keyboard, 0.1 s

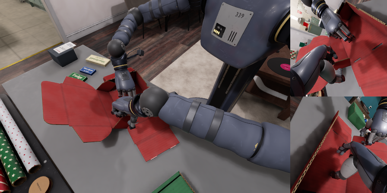R -96 509 439, -9 99 -7, 39 -2 -92, 66, tips 15 5 124, 24 86 125, 6 86 126, -10 41 66, -21 39 60. L -95 459 288, -31 94 -15, 53 4 -85, 21, tips 16 -22 106, 17 -72 107, 6 -44 74, -10 -41 66, -22 -39 59. Base. Camera 526, -4 75 66, 100 5 0

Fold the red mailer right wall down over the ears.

R> x15 thumb 0 1 0
